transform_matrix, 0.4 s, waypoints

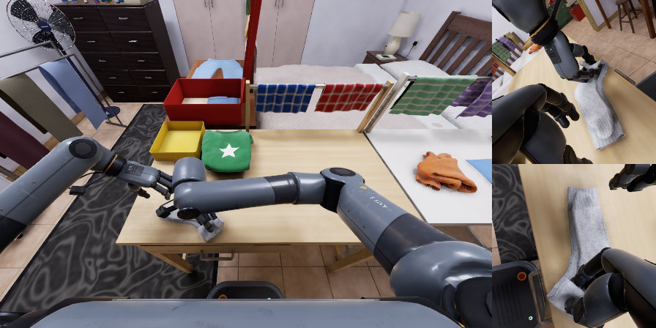R 313 114 816, -50 -41 -77, 60 48 -64, 0, tips 18 43 121, 25 59 125, 6 59 125, -13 53 121. L 409 295 855, 0 -6 -100, -1 100 -6, 56, tips 17 -10 124, 27 -82 124, 6 -83 125, -16 -83 121. Base. Head 0 50. Camera 127 0 1350, 64 0 -77, 0 -100 0
right matrix: -0.632 0.596 -0.495 0.313 0.775 0.481 -0.410 0.114 -0.007 -0.643 -0.766 0.816; gripper: 0.000; thumb: 0.018 0.043 0.121; index: 0.025 0.059 0.125; middle: 0.006 0.059 0.125; ring: -0.013 0.053 0.121
left matrix: -1.000 -0.012 0.003 0.409 -0.012 0.998 -0.058 0.295 -0.002 -0.058 -0.998 0.855; gripper: 0.056; thumb: 0.017 -0.010 0.124; index: 0.027 -0.082 0.124; middle: 0.006 -0.083 0.125; ring: -0.016 -0.083 0.121
base: 0.000 0.000 0.000
head: -0.001 0.872

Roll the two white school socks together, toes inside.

right matrix: -0.634 0.463 -0.620 0.321 0.773 0.371 -0.514 0.121 -0.008 -0.805 -0.593 0.816; thumb: 0.021 0.069 0.108; index: 0.023 0.039 0.116; middle: 0.006 0.048 0.120; ring: -0.013 0.052 0.121
left matrix: -1.000 -0.012 0.003 0.409 -0.012 0.998 -0.059 0.295 -0.002 -0.059 -0.998 0.855; thumb: 0.017 -0.011 0.124
